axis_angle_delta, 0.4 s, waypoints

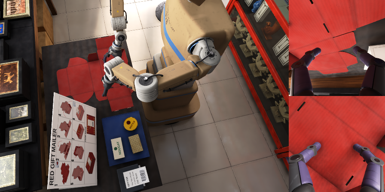R 442 -20 18, 38 29 -88, 61 -79 0, 76, tips 0 -46 146, 0 46 146. L 499 142 72, 26 -16 -95, 31 95 -7, 76, tips 0 46 146, 0 -46 147. Base. Camera 441 700 1191, -13 -38 -92, -97 23 4

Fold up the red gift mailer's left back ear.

right position: -0.1 -0.1 -0.7; rotation: -0.43 0.89 0.16 0.5; gripper: 7.6; thumb: 0.0 0.0 0.1; index: 0.0 -0.1 0.2
left position: 0.8 0.9 -1.5; rotation: -0.23 0.16 0.96 5.5; gripper: 4.8; thumb: 0.0 -1.6 -1.4; index: 0.0 1.3 -0.9
base: 0.0 0.0 0.0
